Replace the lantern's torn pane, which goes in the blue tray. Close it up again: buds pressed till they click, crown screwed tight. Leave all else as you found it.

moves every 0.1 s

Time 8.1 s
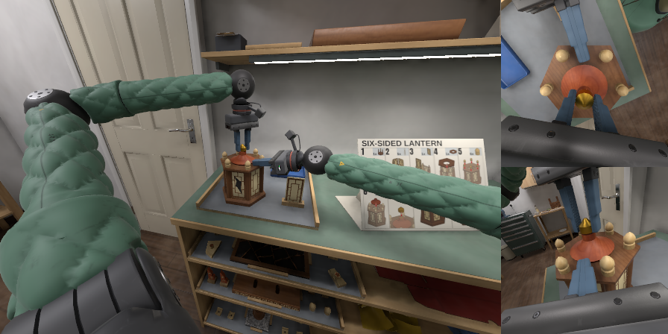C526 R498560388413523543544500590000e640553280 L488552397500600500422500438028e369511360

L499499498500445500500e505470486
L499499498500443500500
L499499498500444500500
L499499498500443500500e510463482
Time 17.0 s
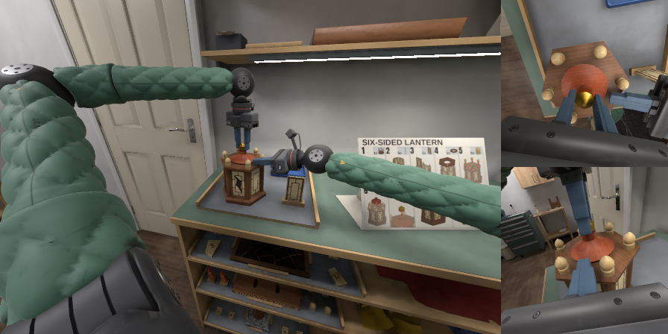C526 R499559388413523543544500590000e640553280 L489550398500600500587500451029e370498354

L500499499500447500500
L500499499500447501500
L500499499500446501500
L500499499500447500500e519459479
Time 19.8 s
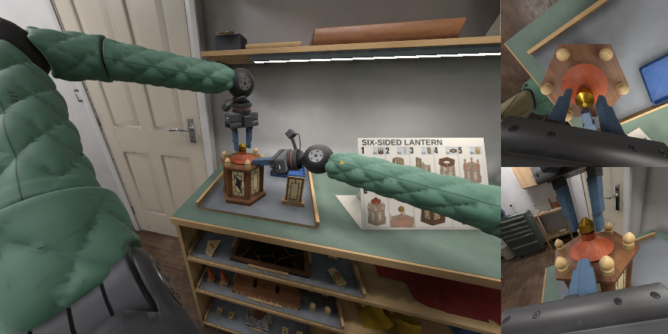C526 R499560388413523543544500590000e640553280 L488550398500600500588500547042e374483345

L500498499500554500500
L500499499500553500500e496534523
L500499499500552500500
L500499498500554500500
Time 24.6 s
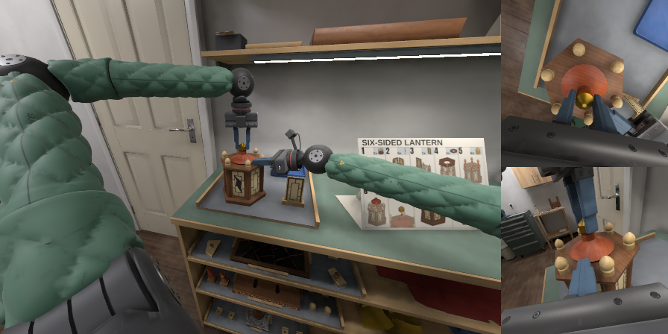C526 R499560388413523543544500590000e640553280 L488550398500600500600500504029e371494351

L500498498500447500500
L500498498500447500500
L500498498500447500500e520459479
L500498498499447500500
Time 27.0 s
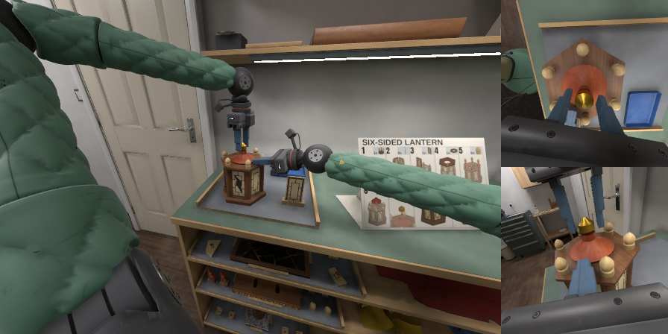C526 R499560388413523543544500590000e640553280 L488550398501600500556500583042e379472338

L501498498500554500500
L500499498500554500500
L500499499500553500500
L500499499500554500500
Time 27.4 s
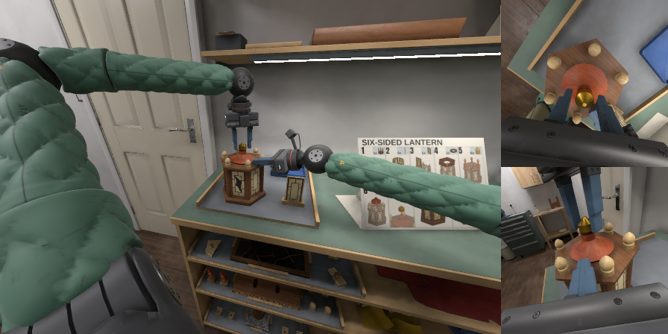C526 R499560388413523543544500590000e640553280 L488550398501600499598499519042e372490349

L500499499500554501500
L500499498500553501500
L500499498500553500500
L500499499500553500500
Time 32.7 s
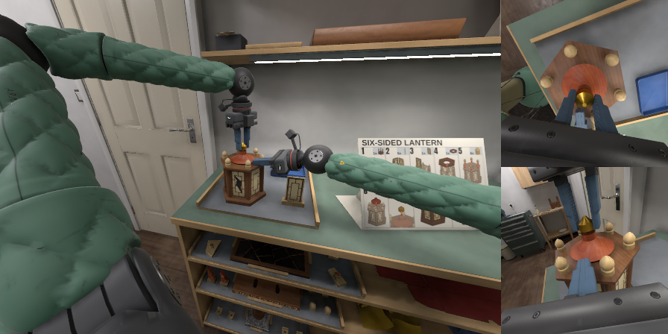C526 R499560388413523543544500590000e640553280 L489550398501600500563500578029e375480343

L500499498500446500500
L500499498500447500500e528457476
L500499498500446501500
L500499499500454501500
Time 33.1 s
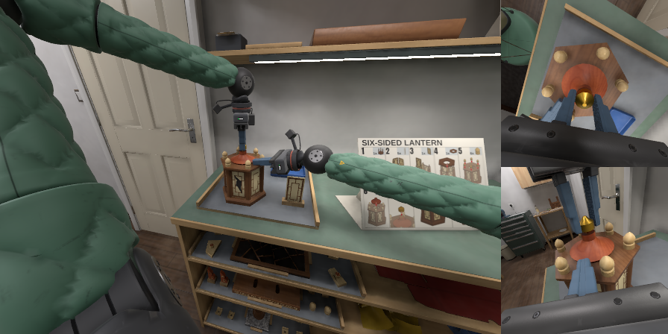C526 R499560388413523543544500590000e640553280 L489550398500600500492500600029e385462332

L500499499500474500500
L500499499500492500500
hold
L500499498500500500500
hold
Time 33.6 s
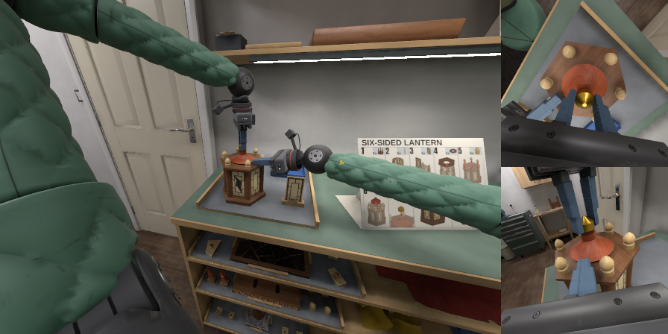C526 R498560388413523543544500590000e640553280 L488550398500600500478500597029e389457328

L500499498500500500513
hold
hold
hold
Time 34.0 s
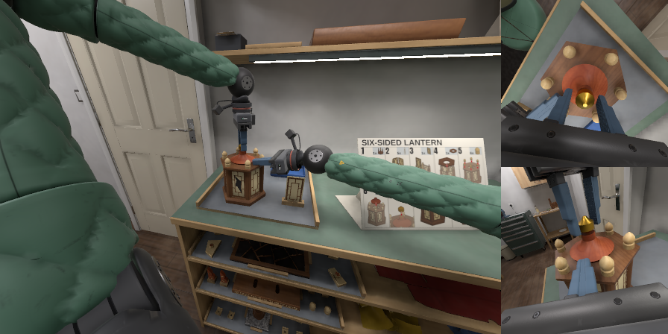C526 R498560388413523543544500590000e640553280 L488550398500600500478500597042e389457328

L500498499500508500500
L500498499500528500500
L500499499500546500500
L499499500500552500500
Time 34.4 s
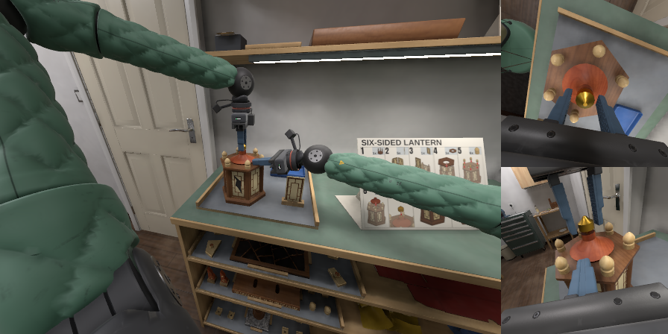C526 R498560388413523543544500590000e640553280 L488550398500600500522500597042e382466334

L500499499500554500500e482542532
L500499498500554500500
L501499498500554500500
L500498499500553500500
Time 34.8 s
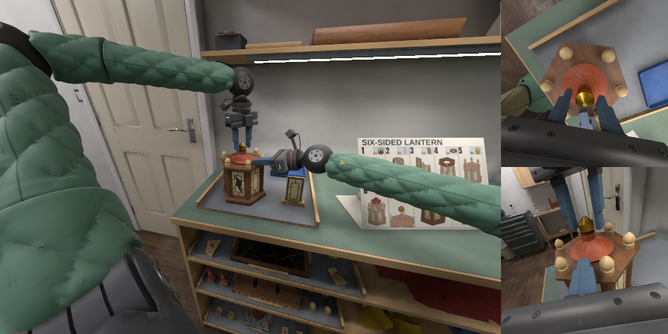C526 R499560388413523543544500590000e640553280 L488550397501600500585500553042e374483345

L500499499500554500500
L500499499500553500500
L500499498500553500500
L500499498500553500500
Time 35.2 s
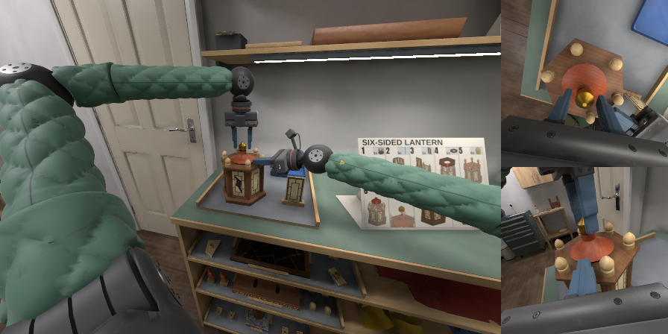C526 R499560388413523543544500590000e640553280 L488550397501600500598499479042e370499354

L500499499500553501500
L500499499500553501500
L500498499500554500500
L500499498500554500500
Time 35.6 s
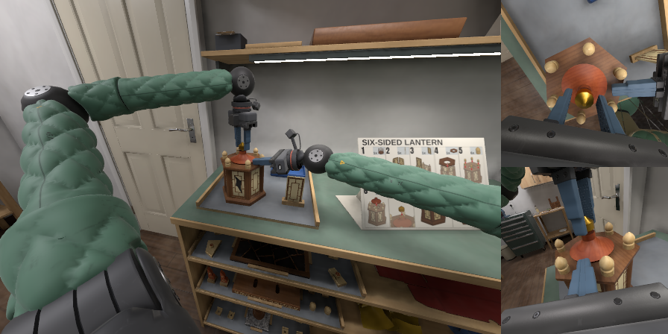C526 R499560388413523543544500590000e640553280 L488550397500600500556500417042e369511360

L500499499500554500500
L500499499500553500500
L500499499500554500500
L500499498500555500500
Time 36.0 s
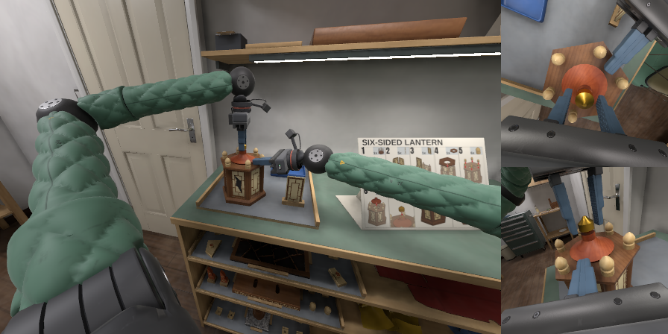C526 R499560388413523543544500590000e640553280 L489550398500600500482500402042e370518364

L499499498500554500500
L499498499500554500500
L500499499500554500500
L500499499500554500500
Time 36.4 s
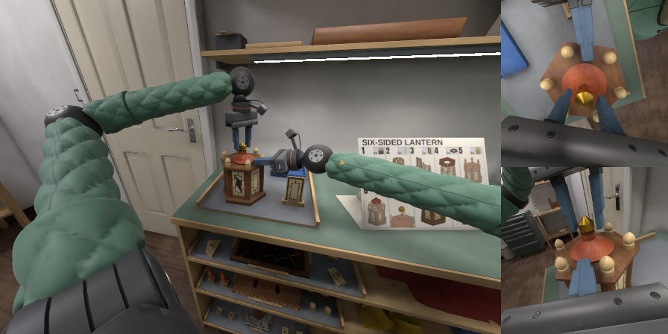C526 R499560388413523543544500590000e640553280 L488550397499600500418499443042e370523366

L500499498500554500500
L500498499500553499500
L500498499500553499500
L500499499500554500500e503507505
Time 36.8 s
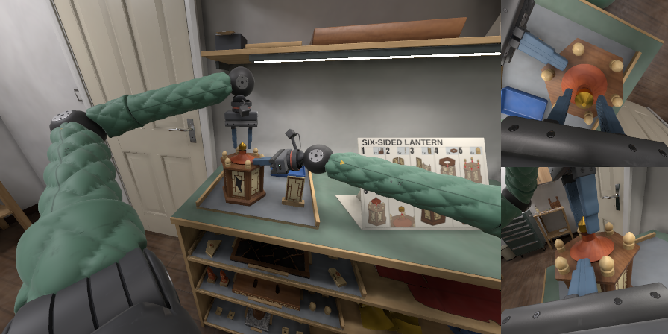C526 R499560388413523543544500590000e640553280 L488550398500600500401500516042e370526368

L500499498501546500500
L500499498500527500500
hold
hold
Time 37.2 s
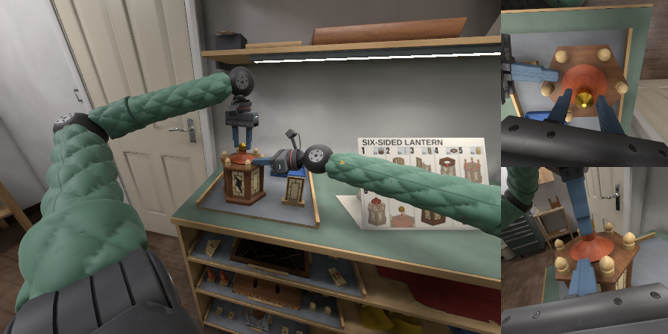C526 R499560388413523543544500590000e640553280 L488550397500600500412500547042e371528369

L500499499501499500460
L500499499501500500460
L500499499500500500464
hold
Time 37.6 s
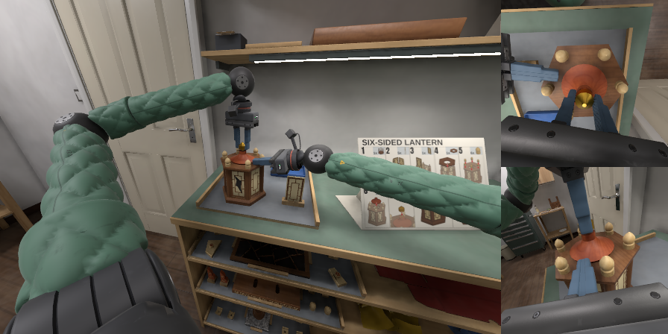C526 R499560388413523543544500590000e640553280 L488550397500600500412500547029e371528369

L500499499500492500500
L500498499500472500500
L500498499500455500500
L500498499500447500500e501494499
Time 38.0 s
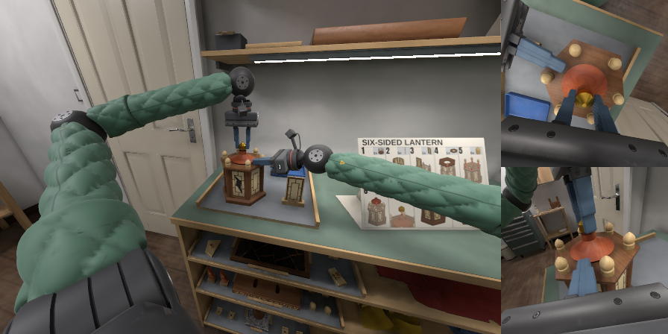C526 R499560388413523543544500590000e640553280 L488550397500600500400500504029e370526368

L500498499500446500500
L500498499500447500500
L500498499500446500500
L500498499500447500500
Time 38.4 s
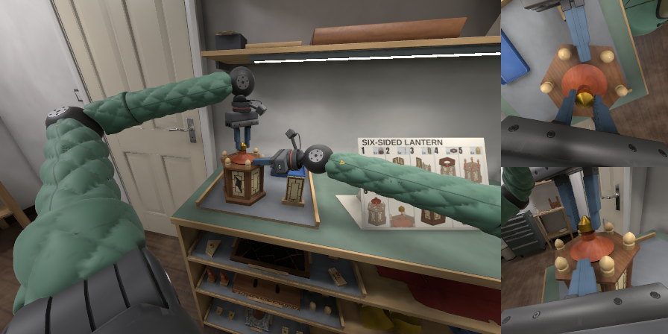C526 R499560388413523543544500590000e640553280 L489550397500600500426500433029e370523367

L499498499500447500500
L499498499500447500500e501490497
L499498499500447500500
L500498499500447500500
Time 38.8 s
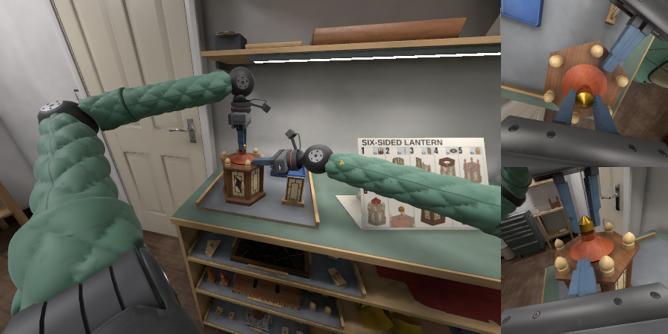C526 R499560388413523543544500590000e640553280 L488550397500600500493500400029e369519365

L500498498500447501500
L499498498500446500500
L499498498500447500500e502483493
L499498498500447501500
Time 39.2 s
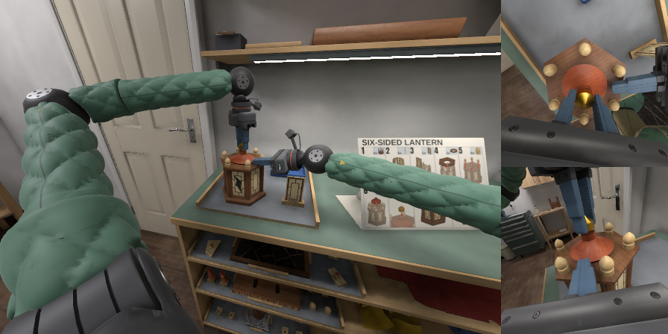C526 R499560388413523543544500590000e640553280 L488550398500600500564500424029e369512361

L500498498500446500500
L500498498500446500500
L500498498499446500500
L500498498499446500500
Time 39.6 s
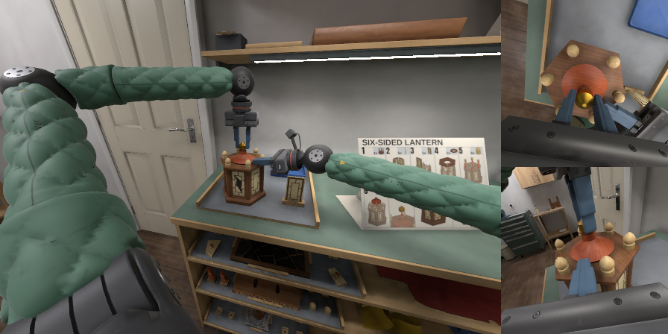C526 R499560388413523543544500590000e640553280 L489550398500600500600500490029e370501355

L500498498500446500500
L500499498500447500500
L500498498500446500500
L500498498500446500500
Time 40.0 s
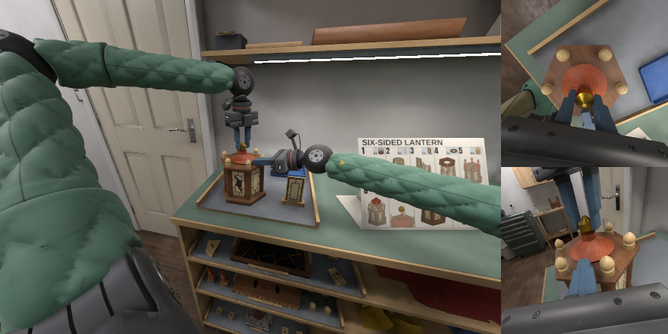C526 R499560388413523543544500590000e640553280 L489550398500600500578500563029e373486347

L500498498500447500500
L500497498500447500500
L500497498500447500500
L500496498500448500500e530457476
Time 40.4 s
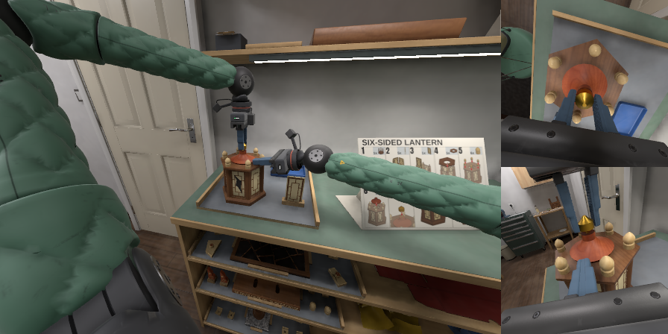C526 R499560388413523543544500590000e640553280 L488549398500600500512500599029e380470336

L500496499500455500500
L500497499500474500500
hold
hold
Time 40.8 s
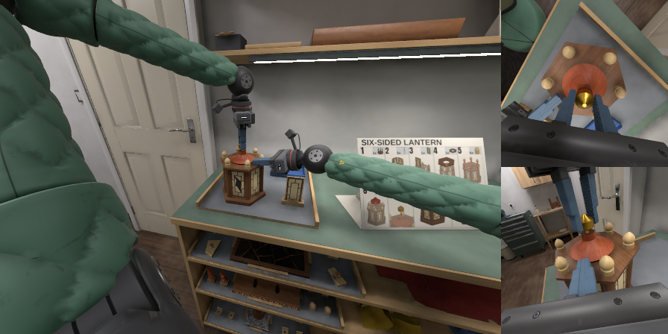C526 R498560388413523543544500590000e640553280 L488549398500600500480500598029e387459329

hold
L501493498e500505507
L501486499500501500500e495511511
L502479504500507500500e491519519
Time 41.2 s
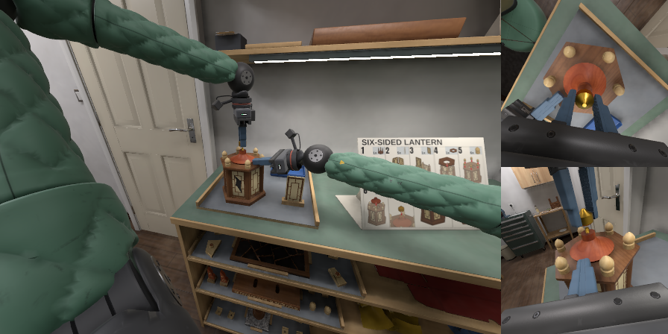C526 R498560388413523543544500590000e640553280 L488546398500600500481500598029e385461330

L503477511500513500500e495519523
L506485521500518500500
L509497529500519500500
L511509536500520501500
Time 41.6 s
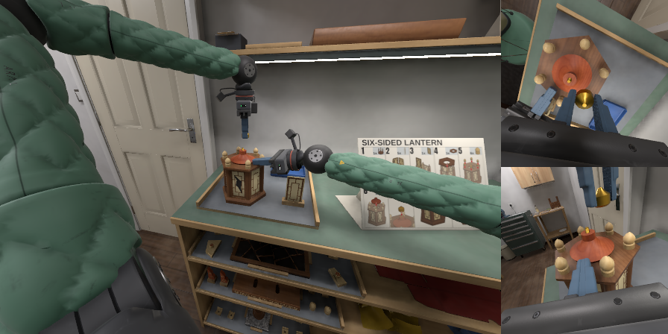C526 R499560388413523543544500590000e640553280 L491542408500600500507500600029e384468340

L512517541501520500500
L513524543501520500500
L513528544501520500500
L513531545501519500500
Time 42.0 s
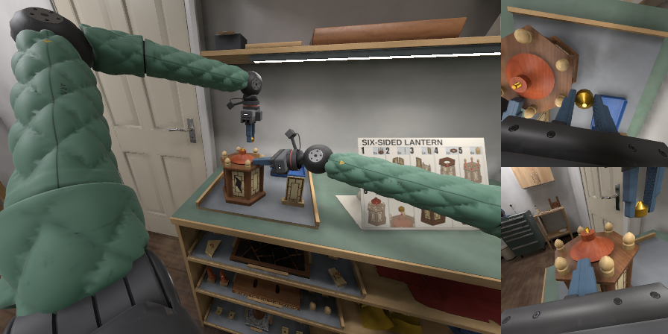C526 R498560388413523543544500590000e640553280 L496552426499600500535501594029e391476355

L513532544501518499500
L512534542501518499500
L512536540501519500500
L512538539501519500500
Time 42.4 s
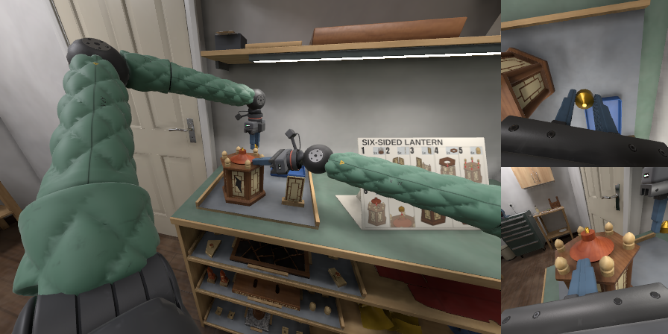C526 R498560387413523543544500590000e640553279 L501567444500600500558501581029e400485368

L512540537501519500500
L510544533501520499500
L508546527500520499500
L505546519500519500500
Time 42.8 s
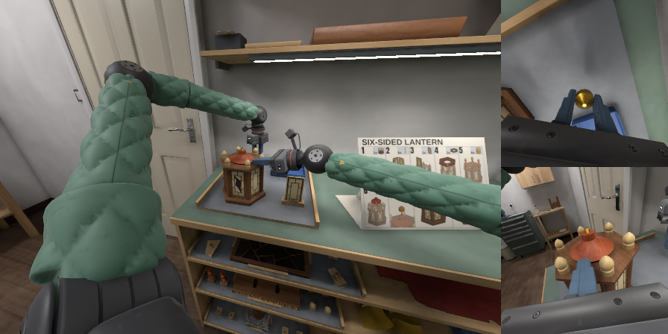C526 R498560387413523543544500590000e640552279 L505587457500600499579501562029e409495379

L504542511501515500500
L502531504501509499500
L501518500
L500507499
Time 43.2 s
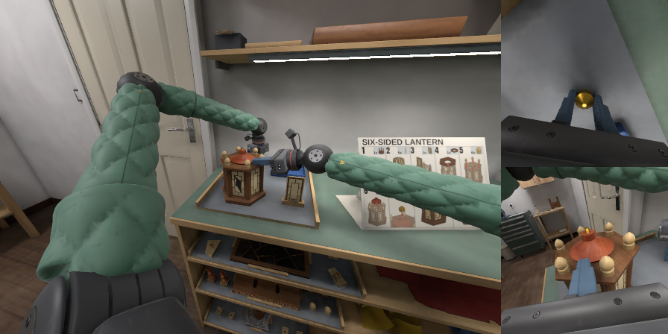C526 R498560387413523543544500590000e640552279 L506599460500600500585500553029e412501383

L500501498501500500513
hold
hold
hold
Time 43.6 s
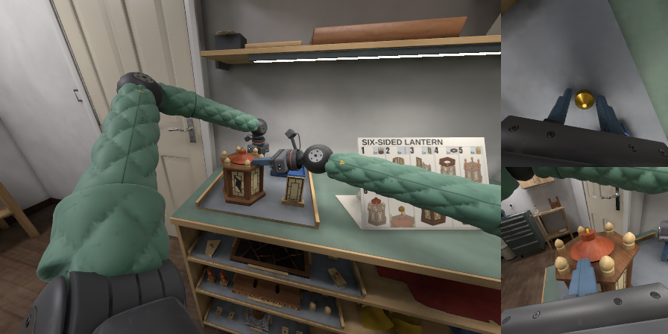C526 R498560387413523543544500590000e640552279 L506599460500600500585500552042e412501383

hold
hold
L500490499
L500482499
L500477499
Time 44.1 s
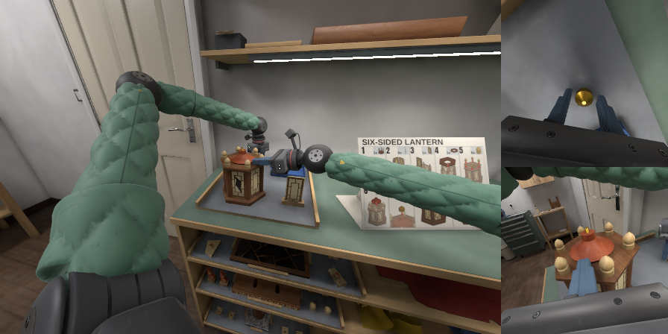C526 R498560387413523543544500590000e640552279 L506596460500600500585500553042e412500383

L499476498
L499465496500502500500
L498452493500503500500
L497445487500504500500e498483490
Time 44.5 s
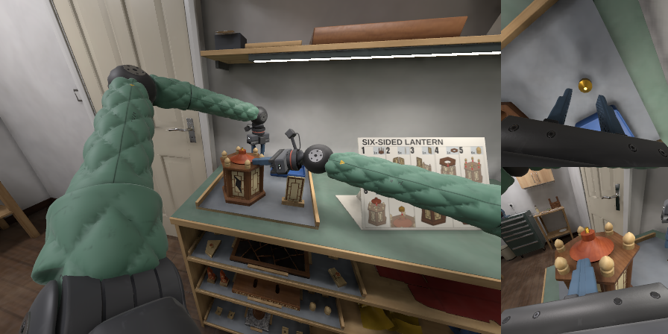C526 R498560387413523543544500590000e640552279 L505582458500600500586499551042e409497379

L495446480500505501540
L492449472500505501540
L490453465499505500540
L487460459499504500540
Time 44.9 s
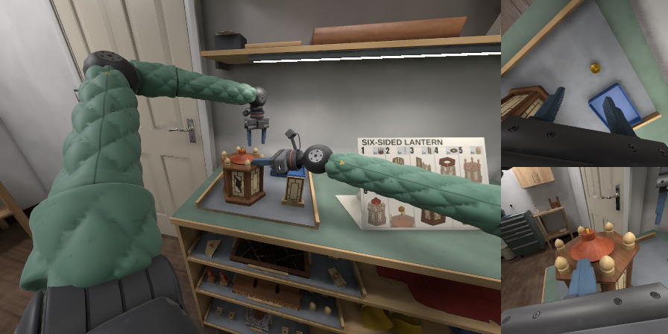C526 R498560387413523543544500590000e640552279 L502561448500600500590499544076e401490372

L486465454499504501534
L485471450500504501500
L486475447500505500500
L485479445499505500500
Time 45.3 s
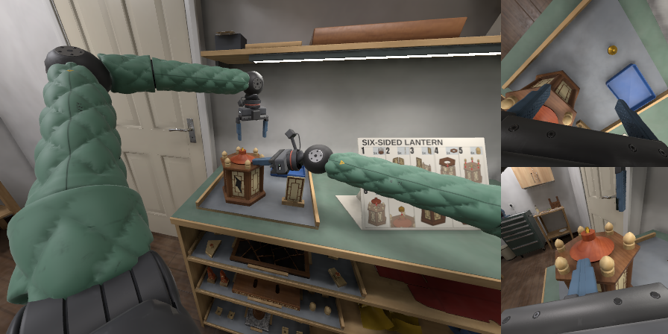C526 R498560387413523543544500590000e640553280 L497549429500600501592499539110e388490363

L484482446499504501500
L484485446499504501500
L485490445499504500500
L488502454499505500500
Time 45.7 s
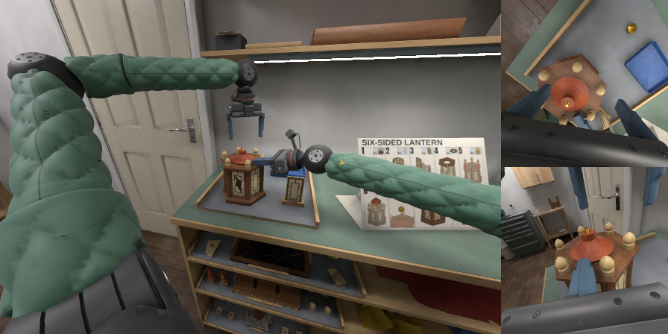C526 R499560388413523543544500590000e640553280 L491543406500600501594500533110e375495356

L491512466499504501500
L495512481499503501500
hold
hold
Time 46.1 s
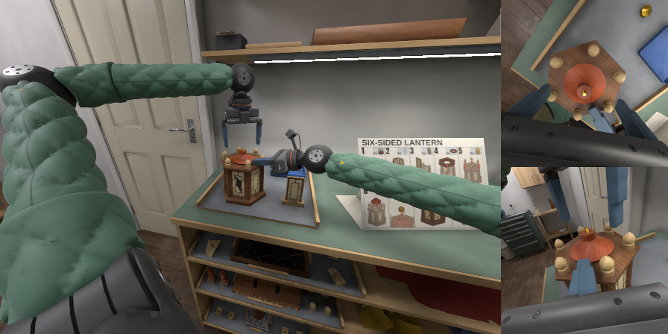C526 R499560388413523543544500590000e640553280 L488547398500600500596500529110e370500355

hold
L500507498
L499516498
L500521499500499499500
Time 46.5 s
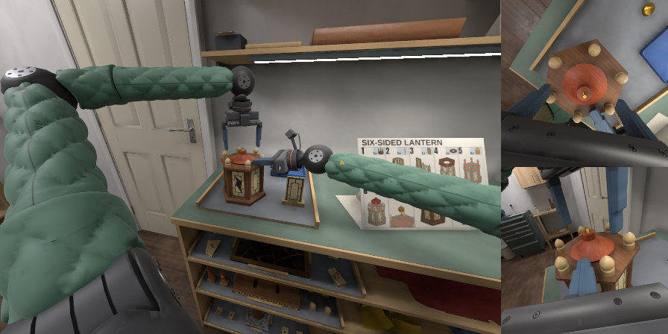C526 R499560388413523543544500590000e640553280 L488550398499600500596501529110e370502356

L500520499
L500519498
L500517498
L500513498
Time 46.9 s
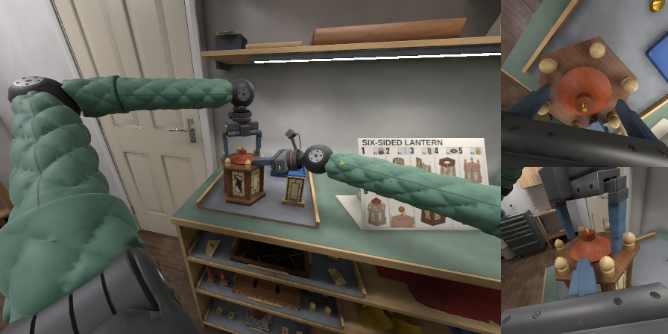C526 R499560388413523543544500590000e640553280 L488559397500600500596500529110e369506357

L500508498
hold
L500500499
L500499499500500500460
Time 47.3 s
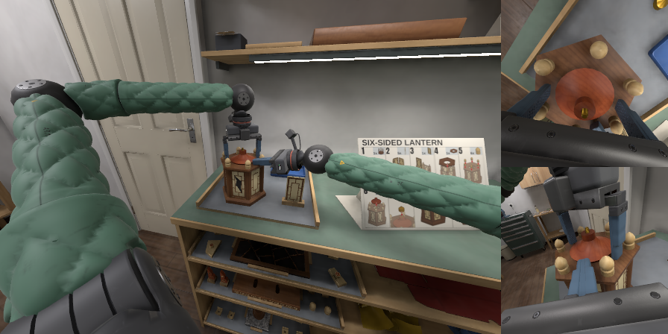C526 R499560388413523543544500590000e640553280 L489561397500600500596500529110e369507358

L500499499500500500460
L499498499500500500460
L499498499500500500490
L500498499500500500490
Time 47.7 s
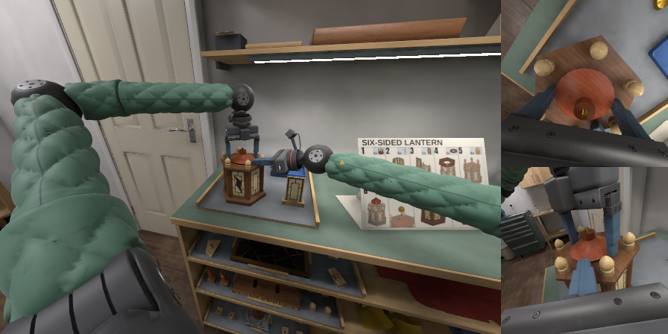C526 R499560388413523543544500590000e640553280 L488561397500600500596500530094e368507358

L500499498500500500490
hold
hold
L500498499
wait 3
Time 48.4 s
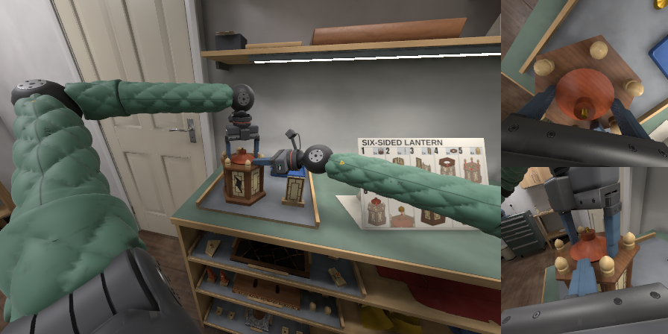C526 R499560388413523543544500590000e640553280 L489561397500600499596500530094e369507358

L500495499
L500489499
L500480498
L500472498
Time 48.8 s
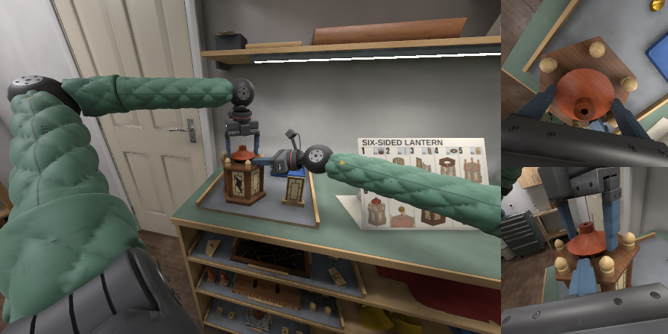C526 R499560388413523543544500590000e640553280 L489556397500600499596500529094e369505357

L499467499
L500463500
L500459504500498500500
L500457511500497500500
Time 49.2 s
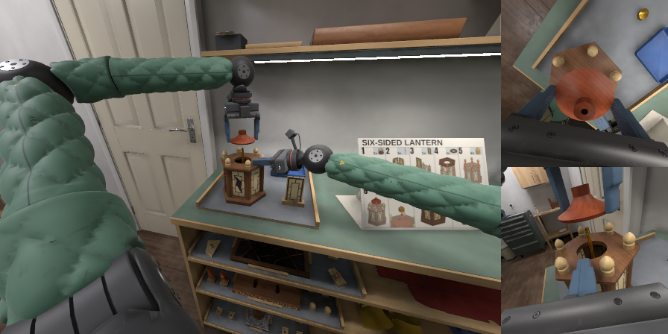C526 R499560388413523543544500590000e640553280 L489541399500600499595500531094e371498354

L499475526500496500500
L499496542501495500500
L499517550500496500500e517504518
L498523551501496500500e517507520
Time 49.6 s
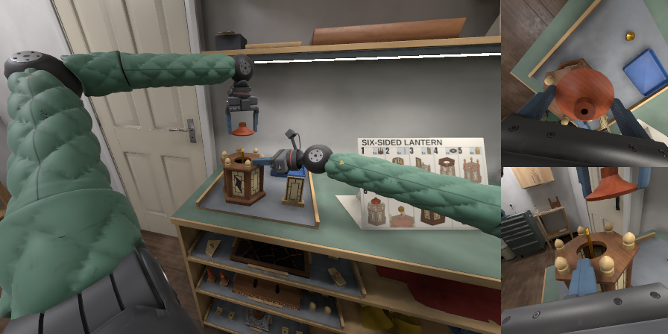C526 R499559388413523543544500590000e640553280 L488540416500600499593500537094e376494356

L498526550501497500500
L498525548501497500500
L499526548501497500500
L499526550501496500500
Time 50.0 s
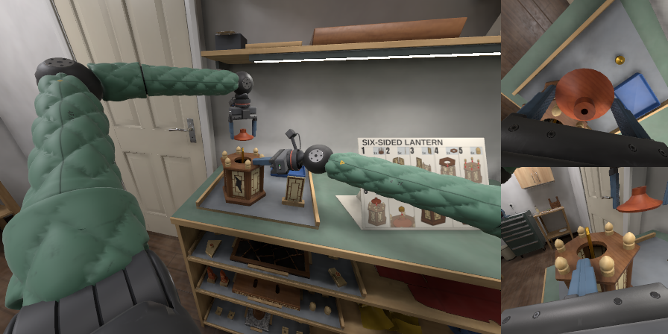C526 R499560388413523543544500590000e640553280 L487551437500600499591500541094e383496363

L499526549501496500500
L498526549501497500500
L498527549501497500500
L498528546502496500500
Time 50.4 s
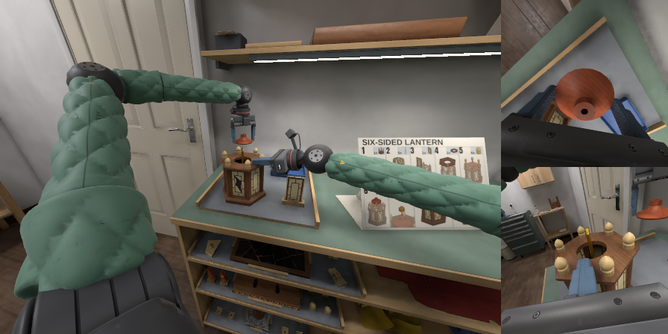C526 R499560387413523543544500590000e640553279 L486563457500600499589500546094e392497371

L499536540502496500500
L499543530501496500500
L499551517501496500500
L499553507501497500500
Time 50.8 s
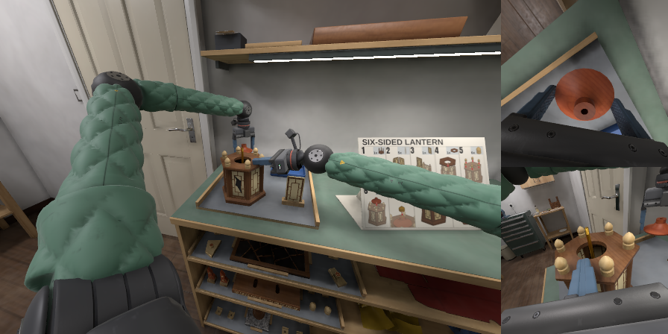C526 R498560387413523543544500590000e640552279 L486582469500600500586500551094e399501377

L499549501501497500500
L499542499
L500530498
L500518498500499500500
